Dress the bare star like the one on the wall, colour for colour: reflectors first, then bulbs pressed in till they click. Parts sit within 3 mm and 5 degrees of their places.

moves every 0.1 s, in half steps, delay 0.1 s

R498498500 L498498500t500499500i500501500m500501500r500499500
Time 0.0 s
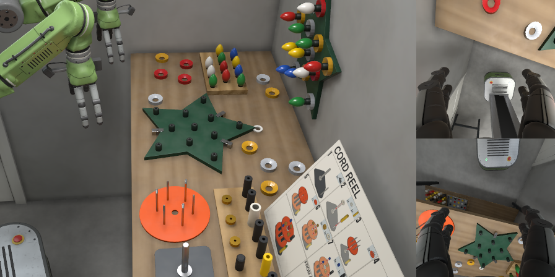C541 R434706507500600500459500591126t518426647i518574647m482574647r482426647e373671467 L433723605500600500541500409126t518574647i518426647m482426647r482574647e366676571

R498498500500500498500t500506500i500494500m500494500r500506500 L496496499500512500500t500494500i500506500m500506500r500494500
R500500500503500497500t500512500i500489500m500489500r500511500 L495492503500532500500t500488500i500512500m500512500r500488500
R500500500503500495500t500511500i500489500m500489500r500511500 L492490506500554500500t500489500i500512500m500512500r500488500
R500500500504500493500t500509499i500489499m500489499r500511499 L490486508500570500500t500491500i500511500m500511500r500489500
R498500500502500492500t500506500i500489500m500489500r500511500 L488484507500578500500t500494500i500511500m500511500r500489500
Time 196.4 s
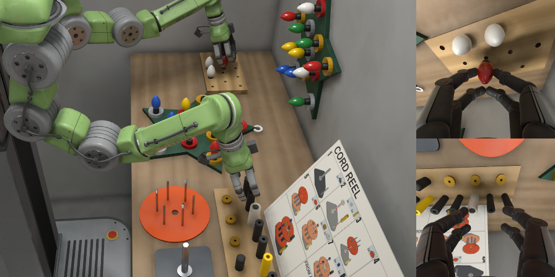C541 R541727462534594505487500599061t518462647i518538647m482538647r482462646e451702463 L535739622533594494518500598024t518519646i518480647m482493642r482508642e449692585

L484468470500512500500
L473480440500524500500
L465486420500534500500
L461492411500536500500
L462496409500538500500
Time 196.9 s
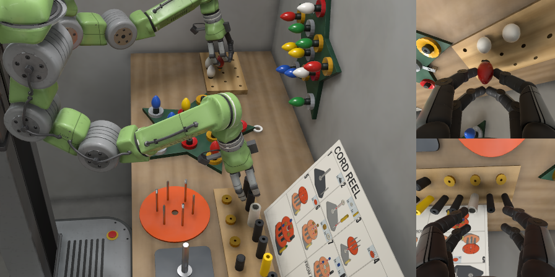C541 R541727462534594505487500599061t518462647i518538647m482538647r482462646e451702463 L530733612532594490532500595024t518519646i518480647m482493642r482508642e444691581

L462498407498538500500
L462498407498538501500
L462500409498538501500
L463502413500536502500
L465506422500532500500
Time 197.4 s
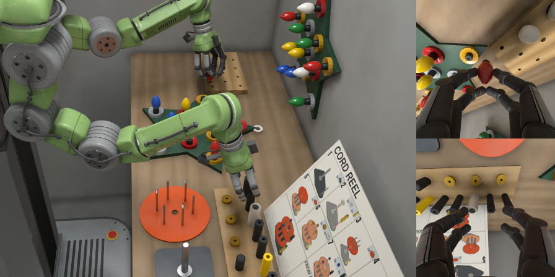C541 R541727462534594505487500599061t518462647i518538647m482538647r482462646e451702463 L520732586527594479563500578024t518519646i518480647m482493642r482508642e435694572

L477516449498522500500
L489524477
L497520493498504501500
hold
hold
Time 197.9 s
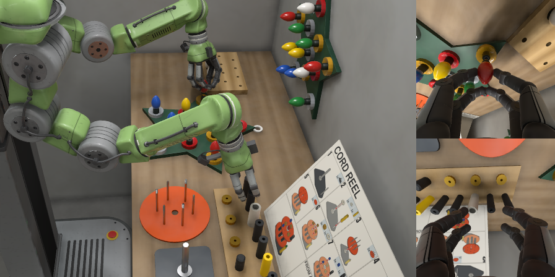C541 R541727462534594505487500599061t518462647i518538647m482538647r482463646e451702463 L516736577523594475573500569024t518519646i518480647m482493642r482508642e430696569

hold
hold
hold
L498506501
L498512501
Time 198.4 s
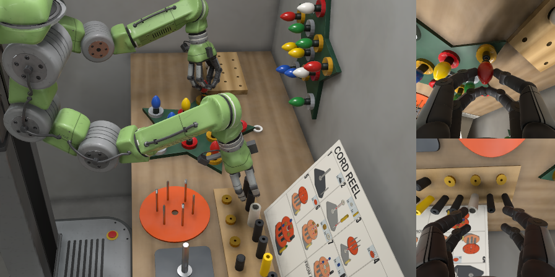C541 R541727462534594505487500599061t518462647i518538647m482538647r482463646e451702463 L516736577523594475573500569024t518519646i518480647m482493642r482508642e430696569

L498518500
L498520500
L498514500
hold
hold
